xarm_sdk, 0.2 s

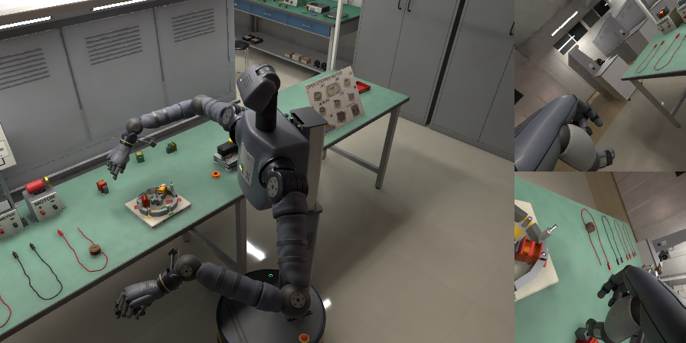R 546 -452 913, 28 -19 -94, 61 79 2, 22, tips 15 21 124, 15 73 125, 6 43 74, -10 40 66, -21 39 59. L 599 328 973, 46 9 -88, -89 9 -45, 23, tips 15 -20 124, 15 -73 125, 6 -43 74, -10 -40 66, -22 -39 59. Base. Camera 533 1122 1997, -30 -75 -59, -93 37 1
right.set_servo_cartesian([546.3, -452.4, 913.0, 178.6, 19.7, 142.2])
right.set_gripper_position(195)
right.move_thumb(15.3, 20.9, 124.1)
right.move_index(15.0, 72.7, 125.3)
right.move_middle(6.4, 43.3, 74.2)
right.move_ring(-9.7, 40.3, 65.7)
right.move_little(-21.2, 38.9, 59.5)
left.set_servo_cartesian([599.4, 328.0, 972.8, -152.8, 7.0, -92.0])
left.set_gripper_position(201)
left.move_thumb(15.2, -20.4, 124.0)
left.move_index(14.7, -73.0, 125.2)
left.move_middle(6.4, -43.3, 74.1)
left.move_ring(-9.9, -40.0, 65.8)
left.move_little(-21.6, -39.2, 59.5)
base.move(0.0, 0.0, 0.0)

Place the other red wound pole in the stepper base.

right.set_servo_cartesian([584.6, -487.1, 912.8, 178.9, 17.7, 130.7])
right.set_gripper_position(193)
right.move_thumb(14.6, 20.3, 124.2)
right.move_index(14.9, 73.0, 125.3)
right.move_middle(6.3, 43.4, 74.5)
right.move_ring(-9.7, 40.1, 65.7)
right.move_little(-20.9, 38.8, 59.5)
left.set_servo_cartesian([599.5, 327.7, 972.8, -152.9, 7.0, -92.0])
left.set_gripper_position(203)
left.move_thumb(14.5, -19.7, 124.0)
left.move_middle(6.3, -43.4, 74.4)
left.move_ring(-10.0, -39.9, 65.7)
left.move_little(-20.9, -39.2, 58.9)
